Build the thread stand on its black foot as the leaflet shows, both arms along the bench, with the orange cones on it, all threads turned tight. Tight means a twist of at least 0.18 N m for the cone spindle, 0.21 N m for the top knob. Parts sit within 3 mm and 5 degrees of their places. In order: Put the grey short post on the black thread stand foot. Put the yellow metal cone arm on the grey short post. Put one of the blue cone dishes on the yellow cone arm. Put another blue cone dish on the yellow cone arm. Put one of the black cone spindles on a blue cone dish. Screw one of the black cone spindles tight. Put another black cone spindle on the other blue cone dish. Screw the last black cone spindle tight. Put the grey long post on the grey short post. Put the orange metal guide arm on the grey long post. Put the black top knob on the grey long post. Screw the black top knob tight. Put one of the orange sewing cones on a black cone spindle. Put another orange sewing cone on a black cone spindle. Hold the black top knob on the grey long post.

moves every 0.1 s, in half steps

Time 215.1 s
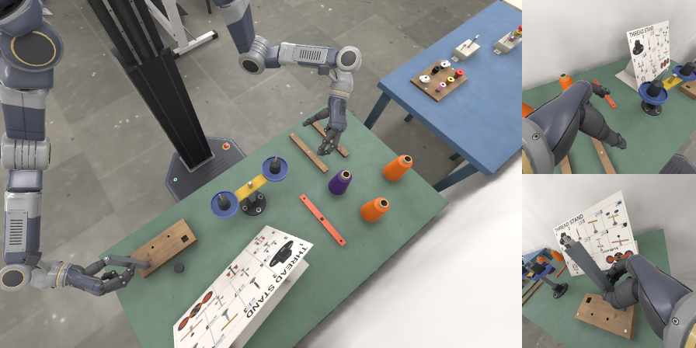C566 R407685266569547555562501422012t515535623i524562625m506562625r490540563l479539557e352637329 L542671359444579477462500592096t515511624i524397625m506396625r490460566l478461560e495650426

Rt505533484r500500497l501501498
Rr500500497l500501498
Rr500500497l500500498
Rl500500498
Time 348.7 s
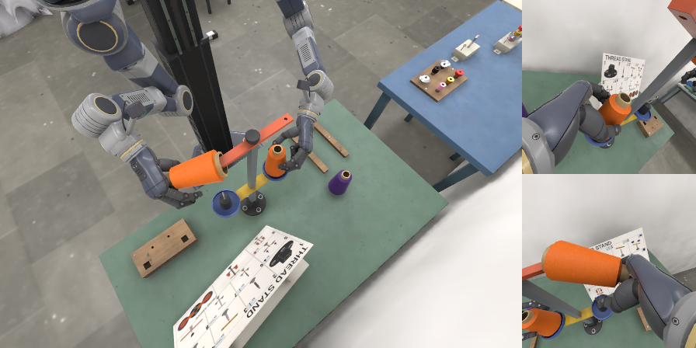C566 R462634305570571509512502401032t515523624i524570626m506571625r490540566l479539560e434652381 L512661337421546459454500589047t516485624i523422626m507421625r490457556l478458551e531644459

Lt499502500i500498500m500498500
Lt500502500i500497500m500497500
Lt500503500i500496500m500496500
Lt500511500i500489500m500489500r500502504l500502504
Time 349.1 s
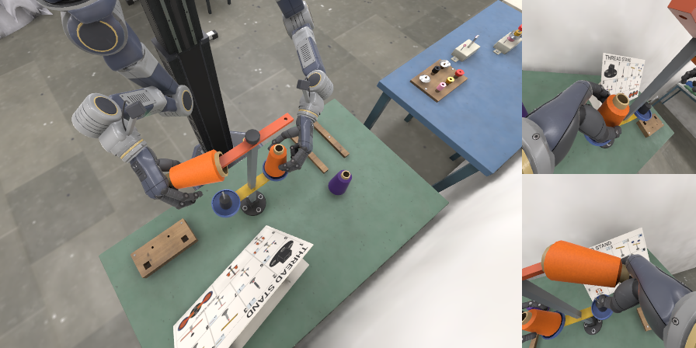C566 R462634305570571509512502401032t515523624i524570626m506571625r490540566l479539560e434652381 L512661337421546459454500589054t515488624i524419626m507418625r490457556l478458551e531644459

Lt500517500i500483500m500482500l500501503
Lt500513500i500487500m500487500r500502507l501502506
Lm499495500r500500504l501500503
Lt500501500r500500504l500500503
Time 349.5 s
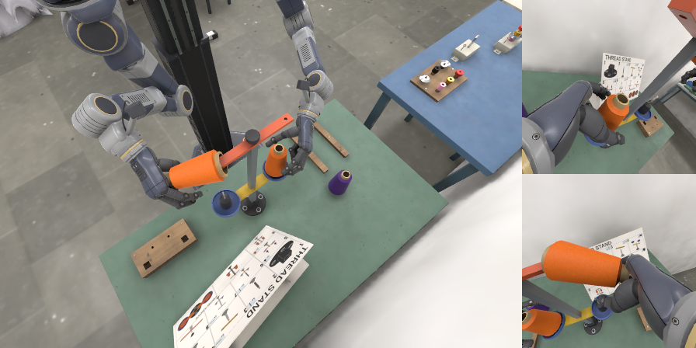C566 R462634305570571509512502401032t515523624i524570626m506571625r490540566l479539560e434652381 L512661337421546460454499589085t515504624i524404626m507402626r490459562l478460556e531644459

Ll500500502
Lt500499500r500500502
hold
Lr500501501l500500501
L502498504r500501501
hold
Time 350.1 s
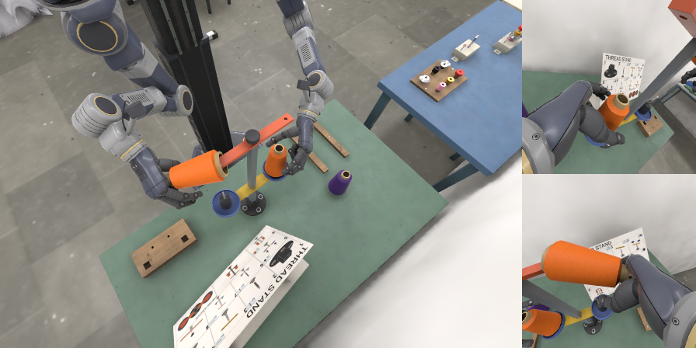C566 R462634305570571509512502401032t515523624i524570626m506570625r490540566l479539560e434652381 L513661337421546459454499589085t515503624i524403626m506403626r490460566l478460559e531644459

Ll501501501
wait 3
L506496506
L512492509
L522486515
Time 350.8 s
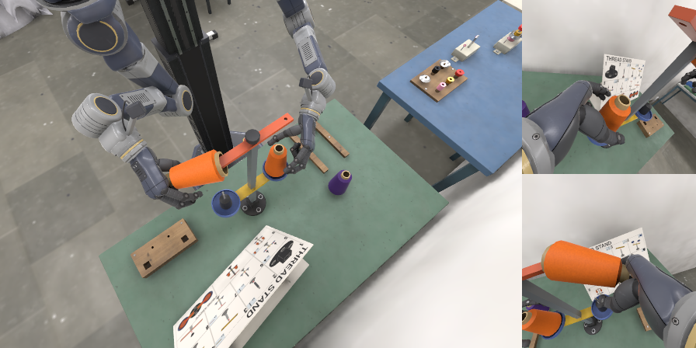C566 R462634305570571509512502401032t515523624i524570626m506570625r490540566l479539560e434652381 L514660338421546459454499589085t515503624i524403626m506403626r490460566l479461560e532644459

L534480520
L546472525
L550470529
L547472527
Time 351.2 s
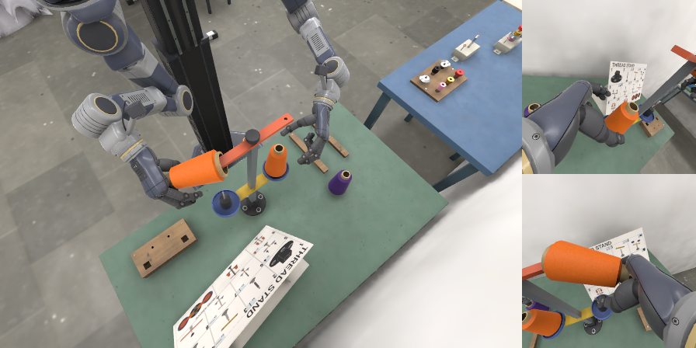C566 R462634305570571509512502401032t515523624i524570626m506570625r490540566l479539560e434652381 L523655343421546459454500589085t515503624i524403626m506403626r490460566l479461560e534641463

L540476524
L528482519
L517490511
L507494505
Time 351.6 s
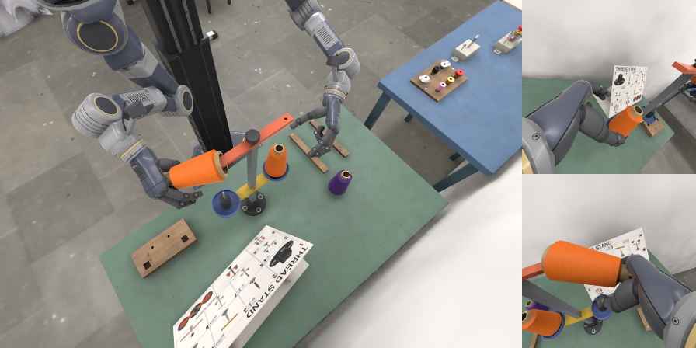C566 R462634305570571509512502401032t515523624i524570626m506571625r490540566l479539560e434652381 L530651346421546459454500589085t515503624i524403626m506403626r490460566l479461560e536639465

hold
hold
hold
L502490504499500498500
L503476505497500495500
